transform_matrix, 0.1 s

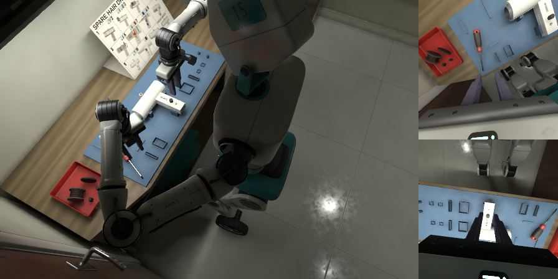R 381 -73 181, 1 0 -100, 10 100 0, 30. L 391 239 205, 0 0 -100, -46 -89 0, 38. Base. Camera 3 500 1091, 16 -41 -90, -93 -37 0
right matrix: -0.995 0.097 0.006 0.381 0.097 0.995 0.003 -0.073 -0.006 0.004 -1.000 0.181; gripper: 0.030
left matrix: 0.890 -0.456 -0.002 0.391 -0.456 -0.890 0.000 0.239 -0.002 0.000 -1.000 0.205; gripper: 0.038
base: 0.000 0.000 0.000

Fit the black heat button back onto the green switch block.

right matrix: -0.995 0.097 0.000 0.363 0.097 0.995 0.001 -0.073 0.000 0.000 -1.000 0.203
left matrix: 0.890 -0.456 -0.001 0.391 -0.456 -0.890 0.001 0.239 -0.002 0.000 -1.000 0.205
